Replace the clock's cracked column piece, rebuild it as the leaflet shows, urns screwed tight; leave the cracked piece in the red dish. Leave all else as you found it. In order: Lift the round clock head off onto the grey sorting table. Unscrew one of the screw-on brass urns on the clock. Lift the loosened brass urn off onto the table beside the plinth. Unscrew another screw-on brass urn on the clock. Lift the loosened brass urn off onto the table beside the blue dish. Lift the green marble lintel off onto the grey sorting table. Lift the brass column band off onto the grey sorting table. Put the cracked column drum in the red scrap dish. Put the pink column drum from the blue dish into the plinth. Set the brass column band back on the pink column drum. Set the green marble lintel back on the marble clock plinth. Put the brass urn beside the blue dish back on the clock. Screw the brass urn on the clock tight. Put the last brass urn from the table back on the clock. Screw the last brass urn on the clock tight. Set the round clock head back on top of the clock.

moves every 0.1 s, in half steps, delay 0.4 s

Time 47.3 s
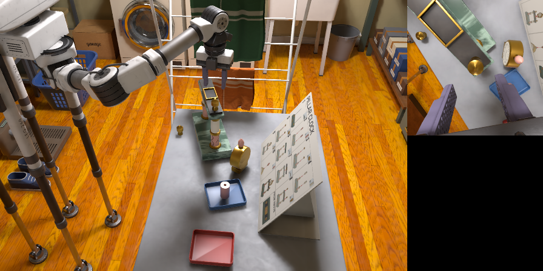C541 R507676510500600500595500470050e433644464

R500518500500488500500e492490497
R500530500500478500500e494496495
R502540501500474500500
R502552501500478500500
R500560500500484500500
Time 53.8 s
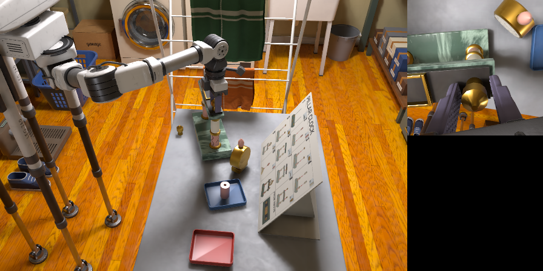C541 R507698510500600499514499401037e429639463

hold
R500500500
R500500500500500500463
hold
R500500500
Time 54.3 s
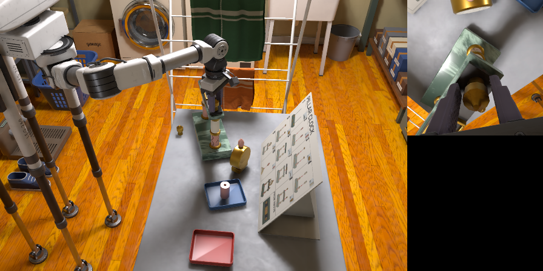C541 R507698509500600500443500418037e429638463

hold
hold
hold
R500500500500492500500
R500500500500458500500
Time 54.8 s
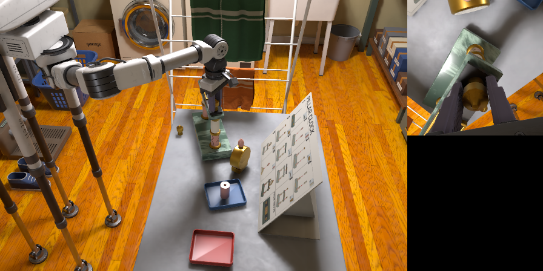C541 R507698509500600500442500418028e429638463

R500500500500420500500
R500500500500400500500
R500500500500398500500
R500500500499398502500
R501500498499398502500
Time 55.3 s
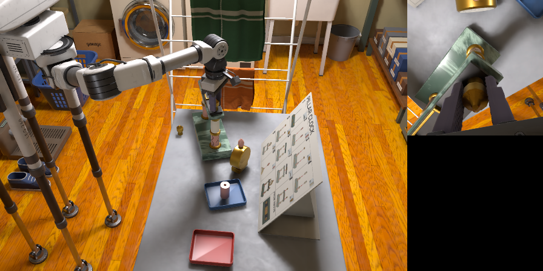C541 R507698509500600500470500405027e429640463

R500500497500398500500
R500500497500398500500
R500500497500398500500
R500500497500398500500
R500500497500396500500
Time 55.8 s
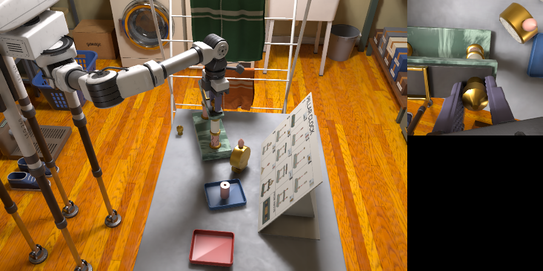C541 R507698510500600500560500420027e430646462

R501500496500396500500
R501500496500398500500
R501502496500398500500
R501502496500398500500
R501502496500398500500
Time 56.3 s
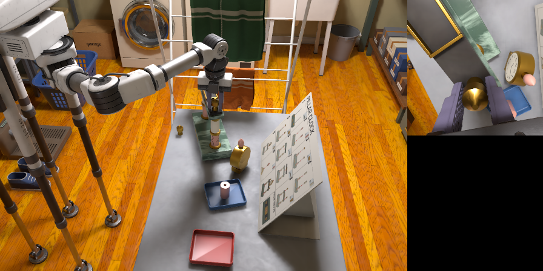C541 R507698510500600500600500503027e431650461

R502502497500398500500
R502502497500398500500
R502502497500398500500
R502502497500398500500
R502502497500398500500
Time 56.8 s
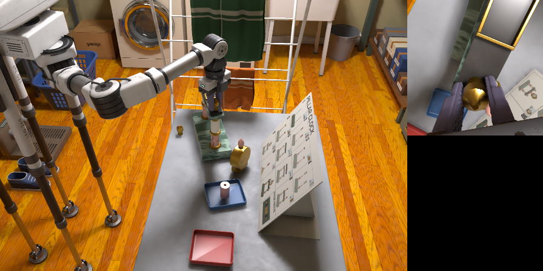C541 R507698510500600500556500583027e432653461

R502502497500404500510
R502502497498440499500
R502502497498478499500
hold
hold
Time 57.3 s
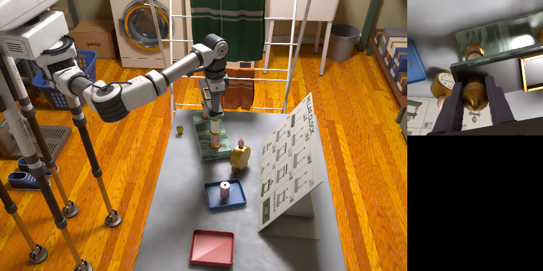C541 R507698510500600500467500594027e432656461

hold
R500500500500542500500
R500500500500586500500
R500500500500602500500
R500500500500602500500e502498501
R500500500501602498500
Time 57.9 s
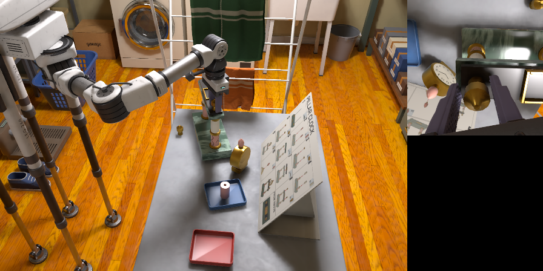C541 R507698509500600499461501592037e432656461

R502500501501602498500
R500498500500602500500
R500498500500604500500
R500500500501604498500
R500502500501602498500
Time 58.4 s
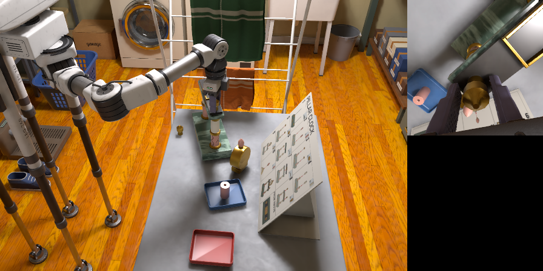C541 R507698509500600499551500586037e432654461

R500500500500602500500
R500500500500602500500
R499500502500602500500
R500500500501602498500
R500498500501602498500
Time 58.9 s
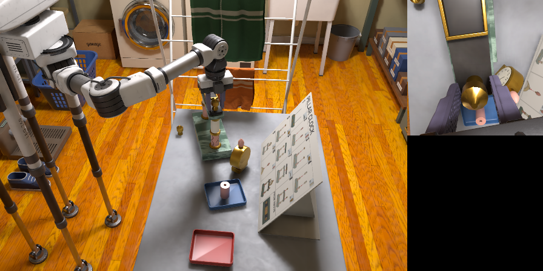C541 R507698509500600499600500509037e431650461

R500500500500602500500
R502500501500602500500
R502500501500602500500
R500500500500604500500
R500498500500604500500
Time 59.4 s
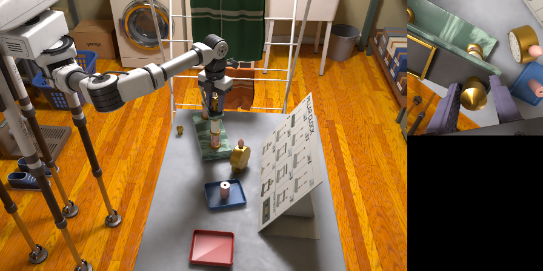C541 R507698509500600500565500424037e430646461

R499500502500602500500
R500500500500594497500
R500500500500560500500
R500500500500522500500
hold
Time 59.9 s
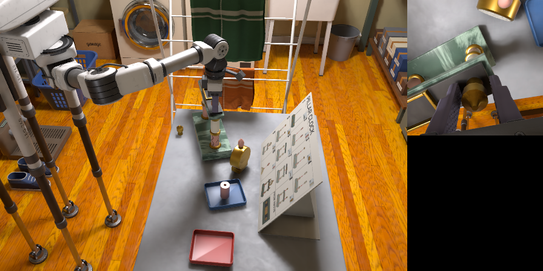C541 R507698509499600500475499403037e429640463

R500500500500500500463
hold
hold
hold
hold
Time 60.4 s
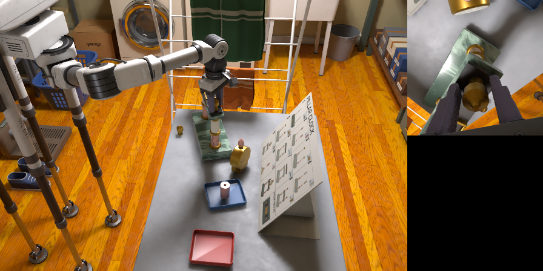C541 R507698509500600499442499418037e429639463

hold
R500500500500492500500
R500500500500458500500
R500500500500420500500
R500500500500402500500
R500500500500398500500
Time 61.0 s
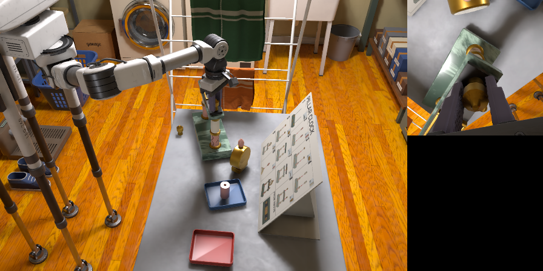C541 R507698509500600499443499418027e429639463

R500500500500398500500
R500500500500398500500
R500500497500396500500
R500500497499396502500
R500500497499398502500
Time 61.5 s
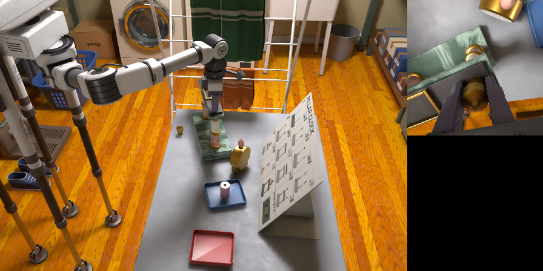C541 R507698510500600500516500401027e430644462

R500500497500398500500
R500500497500398500500
R501500496499398502500
R501500496499398502500
R501500496499398502500
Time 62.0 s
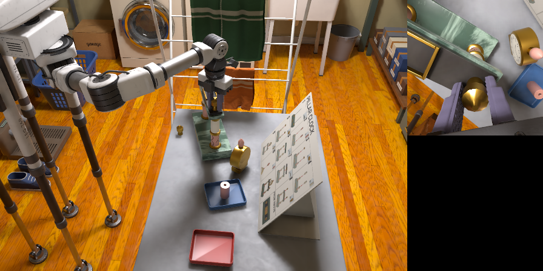C541 R507698510500600500590500456027e431648461

R501500496499398502500
R501502496499398502500
R501502496499398502500
R502502497499398502500
R502502497499398502500
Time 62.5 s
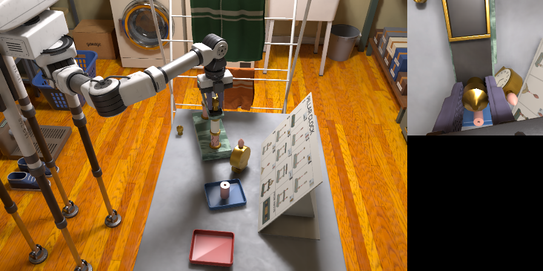C541 R507698510500600500588500548027e431652461

R502502497499398502500
R502502497497398500500
R502502497497404500510e506516502
R502502497498440499500
R502502497498478499500
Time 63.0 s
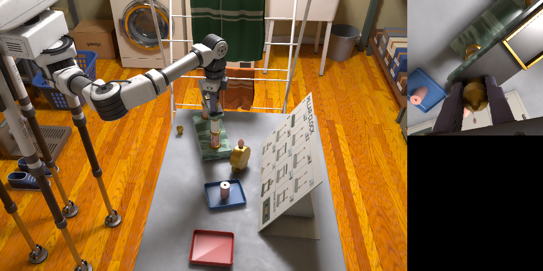C541 R507698510500600500512500599027e432655461

hold
hold
hold
R500500500500544500500
R500500500500586500500
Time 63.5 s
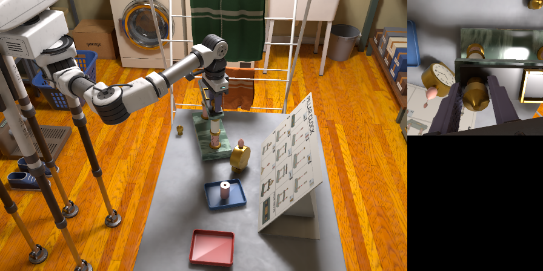C541 R507698509500600500458500591037e432657460

R500500500500604500500
R500500500500606500500
R500500500500606500500
R500500500501606498500
R500498500501606498500
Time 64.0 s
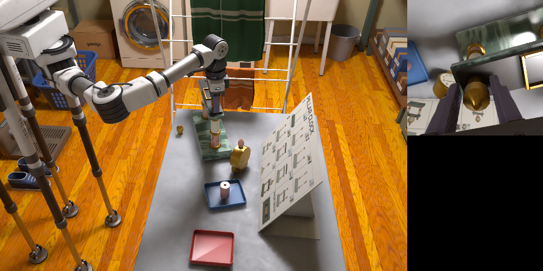C541 R507698509500600499507501600037e432656461

R500498500500606500500
R500500500500606500500
R500502500501606498500
R500500500501606498500
R500498500500606500500
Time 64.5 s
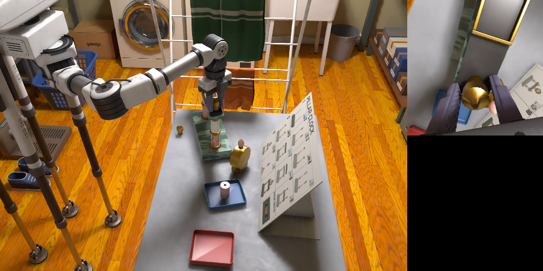C541 R507698509500600499587500549037e432652461

R500500503500606500500
R500500503500604500500
R500500500500604500500
R500500500501606498500
R500500500501606498500
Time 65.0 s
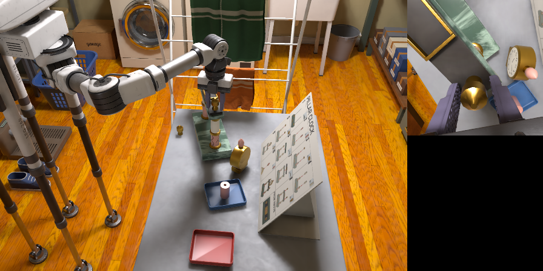C541 R507698510500600499589500455037e431648461

R500500500500606500500
R500500500500606500500
R500498500500606500500
R500500500500606500500
R500500500498606499500
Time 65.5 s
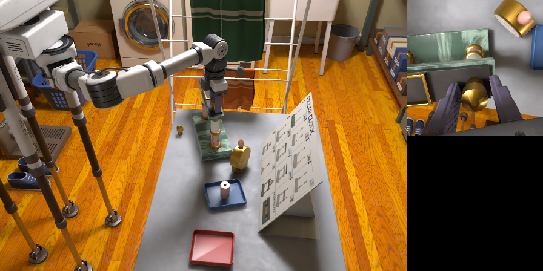C541 R507698509500600500512500401037e430644462

R500500500500606500500e498494503
R500498500501598498500e500510497
R500500500500562500500
R500500500500522500500
hold
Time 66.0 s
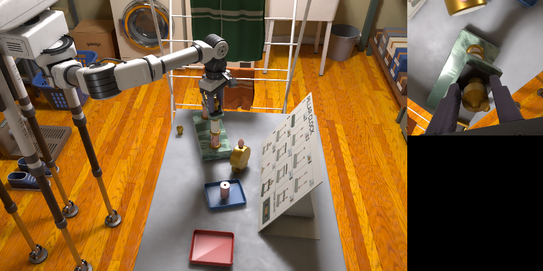C541 R507698509500600499424499435037e429639463

R500500500500500500463
hold
hold
hold
hold
hold
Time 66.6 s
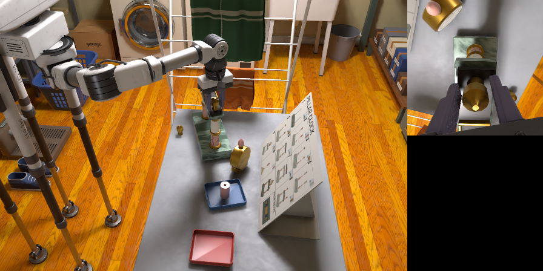C541 R507698509500600500409500458037e429640463

R502500501500492500500
R500500500500456500500
R500500500500418500500
R501500498500398500500
R501500498500394500500
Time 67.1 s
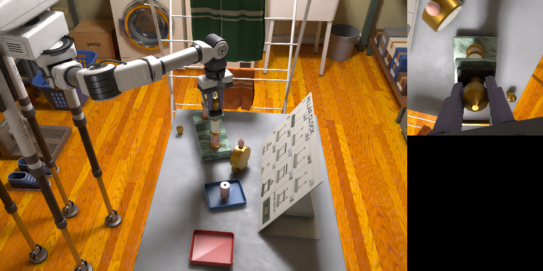C541 R507698509500600499410499456027e429640463

R501500498500394500500
R500500500500394500500
R501500498500394500500
R501500498499394502500
R501500498499394502500
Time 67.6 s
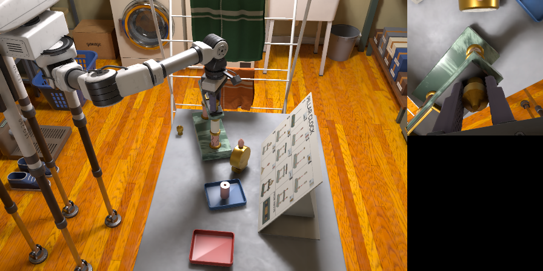C541 R507698510500600500477500403027e430645462

R500502497500394500500
R500502497500396500500
R500502497500396500500
R500502497500394500500
R500502497499394502500
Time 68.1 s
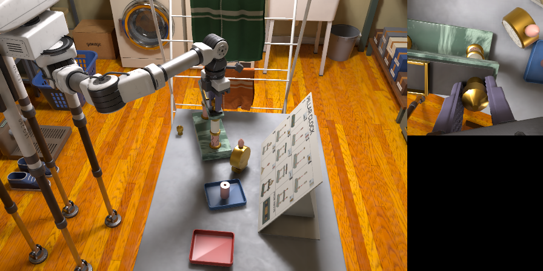C541 R507698510500600500568500427027e431649461

R501502496499394502500
R501502496500394500500
R501502496500394500500
R501502496499394502500
R502502497499394502500
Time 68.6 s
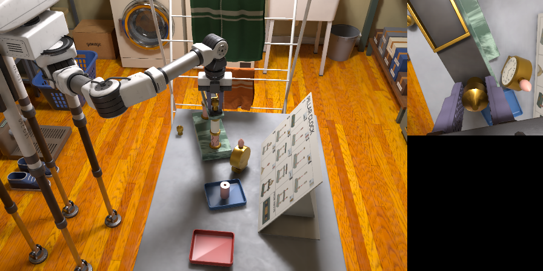C541 R507698510500600500599500516027e432653461

R502502497500396500500e497490500
R502502497500396500500
R502502497497394500500
R502502497498394499500
R502502497500402500510
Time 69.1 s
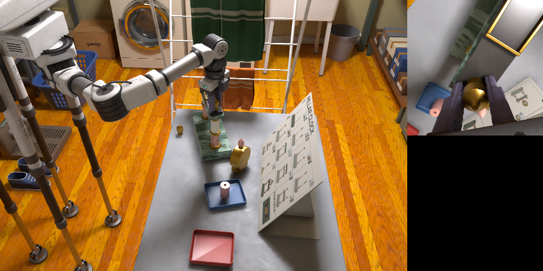C541 R507698510500600500542500591027e432654461

R502502497497438500500
R502502497498476499500
hold
hold
hold
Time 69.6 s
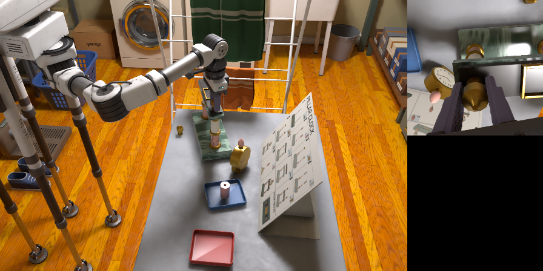C541 R507698510500600500459500591027e432655461

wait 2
R499500502
R499500504500508500500
R500500503500544500500
R500500500500582500500
R500500500500602500500
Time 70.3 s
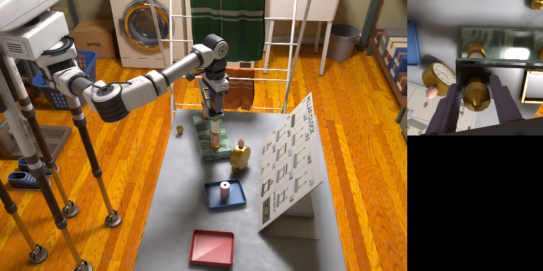C541 R507698509500600499457501590037e432655461

R500500500500606500500
R500500500500606500500
R500500500501606498500
R500500500501606498500
R500500500500606500500
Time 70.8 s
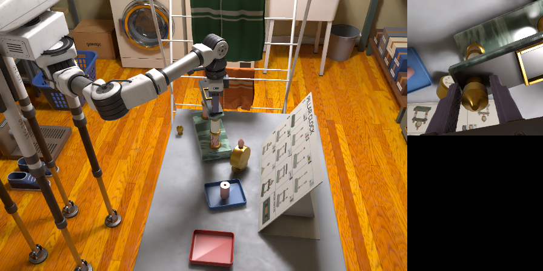C541 R507698510500600499517501599037e432653461

R500500500500606500500
R502500501501606498500
R500498500501606498500
R500500500500606500500
R500500500500606500500
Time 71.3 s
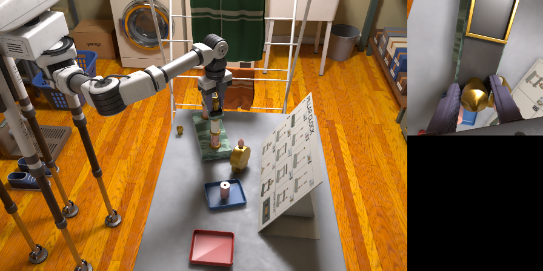C541 R507698510500600499591501541037e431649461

R499500502500604500500
R500500500500604500500
R502498501501606498500
R500500500501606498500
R500500500500606500500
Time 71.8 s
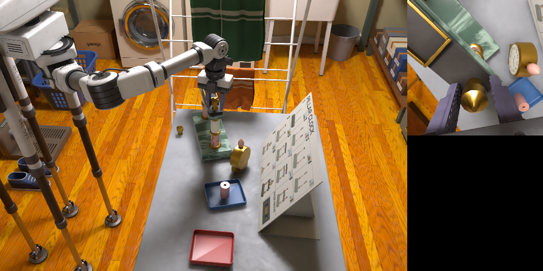C541 R507698510500600499584500446037e430644462

R499500502500606500500
R500500500498606499500e500500500
R500500500500606500500
R500500500500606500500e499494502
R500498500500606500500e500500500
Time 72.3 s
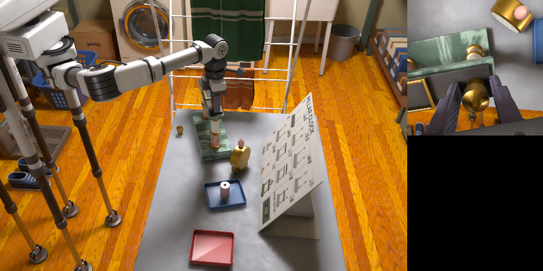C541 R507698510500600500502500400037e429638464

R500500500500598500500e501510496
R501502498500562500500
hold
hold
R499498502500500500463
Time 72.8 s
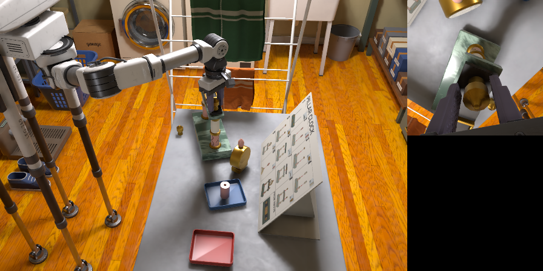C541 R507698510500600499418499442037e429639463

hold
R500500500
hold
hold
hold
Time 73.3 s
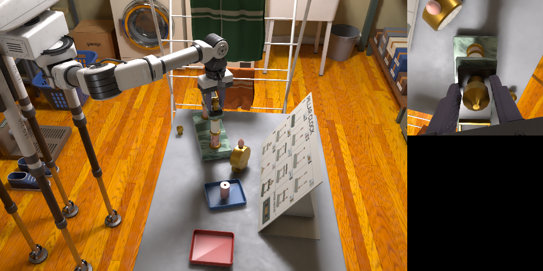C541 R507698510500600499409499458037e429639463

R503500500501492498500
R503500500500458500500
R503500500500420500500
R503500500500400500500
R503500500500396500500
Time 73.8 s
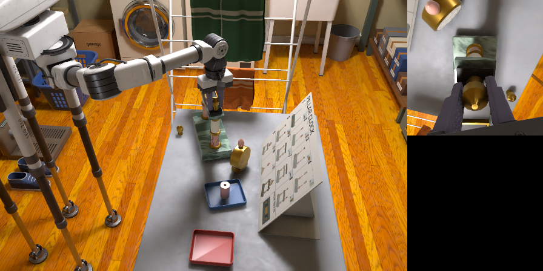C541 R507698510500600499410499456027e429639463

R503500500500394500500
R503502500500394500500
R504502501500396500500
R504502501500396500500
R504502501500394500500
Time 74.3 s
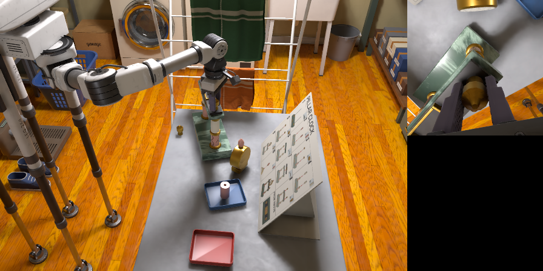C541 R506698510500600499474499403027e430644462

R503502502500394500500
R503502502499396502500
R503502502499396502500
R503502502500396500500e506522499
R502502501500394500500
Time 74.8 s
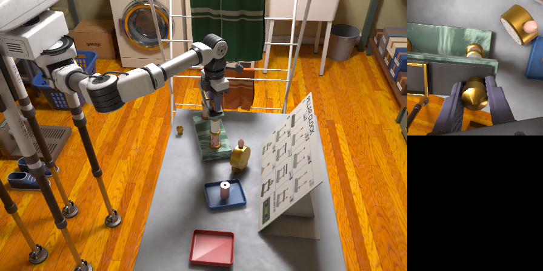C541 R507698510500600500564500423027e430649461

R502502501500394500500
R500502503500396500500
R500502503499396502500
R500502503499394502500
R500502503499394502500
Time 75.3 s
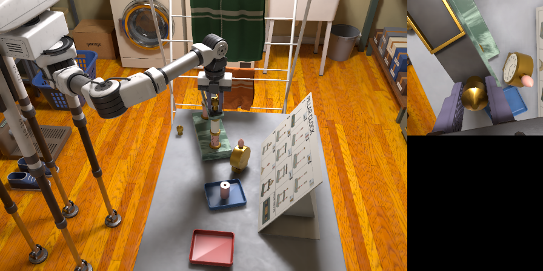C541 R507698509500600499600500508027e432653461

R499502502499396502500e503500502
R499502502499396502500e499486502
R499502502499402502500
R500502500500438500500
R500502500500476500500
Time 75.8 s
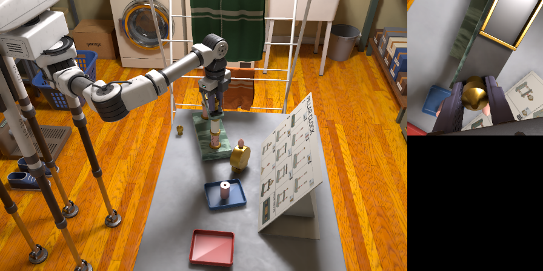C541 R507698510500600500551500586027e432655461

hold
hold
R498496499
R498492499
R500492500
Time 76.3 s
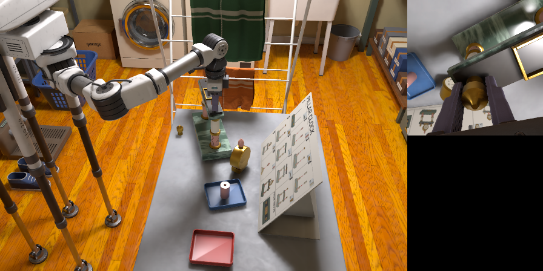C541 R507698510500600499506501600027e432654461

hold
hold
hold
R499486502
R497474500500502500500
R483472499500506500500
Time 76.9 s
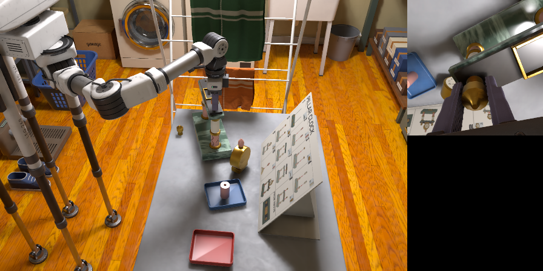C541 R507697510500600499506501600027e432653461

R464480495500512500500e468466483
R439496484500520500500e444462468
R421514472500526500500e430482454
R421534455502530501500e420504447
R433550439502530501500e422516451
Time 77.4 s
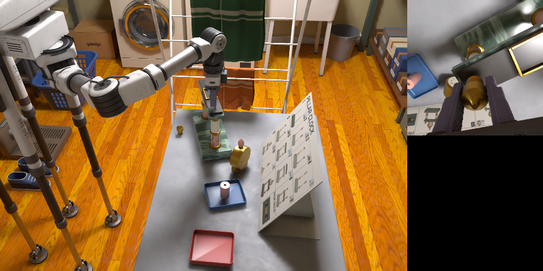C541 R503692510500600499511501599027e429649460

R455564430502530501500e432528458
R473572429500530500500e447536467
R491578430499530502500
R504584432500532500500
R512588441500532500500
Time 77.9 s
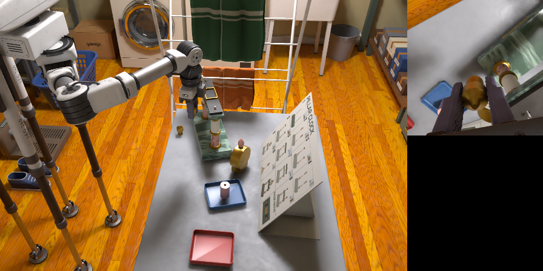C541 R485702497500600500536500593027e409650447

R515592451498528499500
R515598461498522499500
R513600470498516499500
R508592483
R503578492
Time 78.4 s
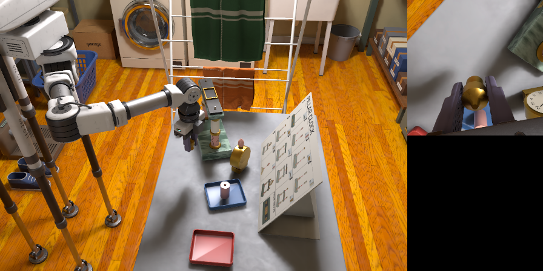C541 R486725480499600500561500579027e404661443

R501560498500500500500
R501546498
R502532501
R500522500
R500510500
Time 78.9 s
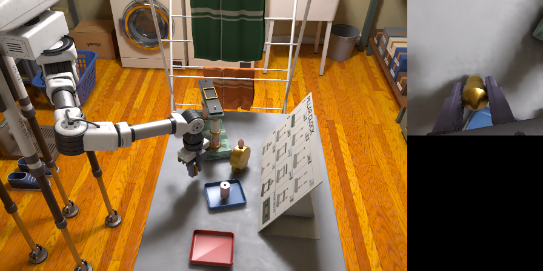C541 R488748476500600499567501575027e405672443

hold
hold
R498504499
R498502499500500500523
hold
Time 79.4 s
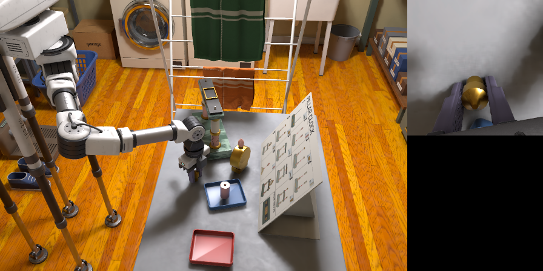C541 R488753476500600500567500575027e405675444

hold
R500500500
hold
hold
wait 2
R500486500
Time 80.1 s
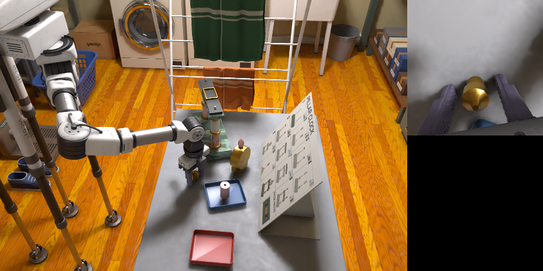C541 R488753476500600500567500575050e405675444

R500470500
R500450500
R498432503500500500526e495470496
R492416511
R483410522
R476408535
